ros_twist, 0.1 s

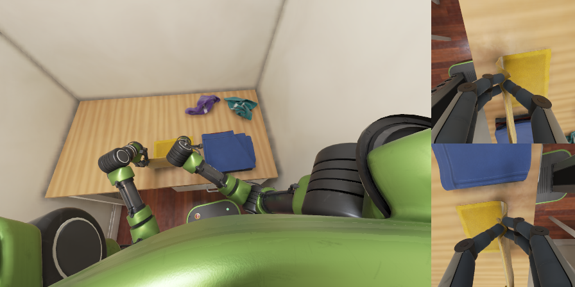R 414 62 998, 6 -1 -100, -99 9 -6, 0, tips 0 -7 144, 12 7 146, -12 6 146. L 431 275 998, 5 -1 -100, 95 -29 5, 0, tips 0 9 145, 12 -6 146, -12 -7 147. Base. Head -12 64. Camera 93 -12 1742, 43 -9 -90, -21 -98 0

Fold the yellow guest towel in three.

right_twist: {linear: {x: -0.082, y: 0.009, z: -0.082}, angular: {x: 0.01, y: 0.07, z: 0.01}}
right_gripper: {position: 0.000}
right_thumb: {thumb_x: 0.000, thumb_y: 0.000, thumb_z: 0.000}
right_index: {index_x: 0.000, index_y: 0.000, index_z: 0.000}
right_middle: {middle_x: 0.000, middle_y: 0.000, middle_z: 0.000}
left_twist: {linear: {x: -0.075, y: 0.009, z: -0.077}, angular: {x: 0.01, y: 0.08, z: 0.00}}
left_gripper: {position: 0.000}
left_thumb: {thumb_x: 0.000, thumb_y: 0.000, thumb_z: 0.000}
left_index: {index_x: 0.000, index_y: 0.000, index_z: 0.000}
left_middle: {middle_x: 0.000, middle_y: 0.000, middle_z: 0.000}
cmd_vel: {linear: {x: 0.000, y: 0.000}, angular: {z: 0.00}}
head: {pan: 0.00, tilt: 0.00}
